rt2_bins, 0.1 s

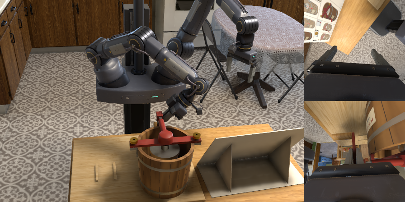R 490 37 204, 0 -71 -71, 100 0 0, 9. L 374 401 345, -1 0 -100, -86 -51 0, 110. Base. Camera 1669 -175 1045, -84 13 -53, 14 99 2

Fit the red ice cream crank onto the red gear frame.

0 131 128 128 128 128 128 254 128 128 128 128 128 128 0 128 128 128
